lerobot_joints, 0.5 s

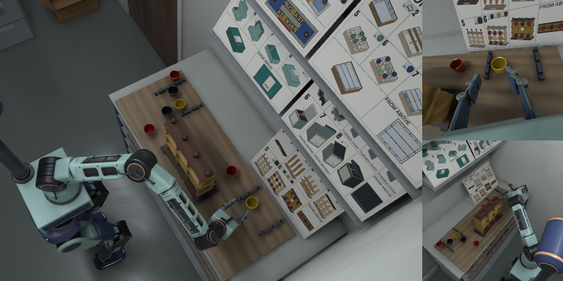R joints 31 63 -43 74 98 76 64, 590 -438 118, 75 22 -63, 26 -96 -2, 60. Torso joints 374. Base. Camera 151 -699 1744, 28 32 -90, 84 -54 7
{"j1.pos": 30.9, "j2.pos": 63.3, "j3.pos": -43.2, "j4.pos": 73.6, "j5.pos": 97.6, "j6.pos": 76.1, "j7.pos": 63.9, "grip.pos": 43, "t1.pos": 373.7, "forward.pos": 0.0, "left.pos": 0.0, "turn_left.pos": 0.0}

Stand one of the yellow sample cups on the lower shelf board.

{"j1.pos": 31.7, "j2.pos": 68.2, "j3.pos": -41.5, "j4.pos": 64.1, "j5.pos": 99.2, "j6.pos": 72.6, "j7.pos": 68.9, "grip.pos": 43, "t1.pos": 373.1, "forward.pos": 0.0, "left.pos": 0.1, "turn_left.pos": 0.0}
